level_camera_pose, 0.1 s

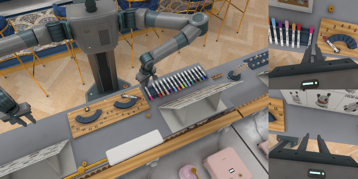R -583 954 379, 0 100 0, -92 0 -40, 38. L 76 996 653, 0 100 0, -75 0 -66, 17. Base. Camera 1067, 1 85 53, 100 -1 0
R354739345500600500408500460038 L519749413500600500425500434017 B500500500

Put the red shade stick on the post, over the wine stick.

L528752418500600500413500450017
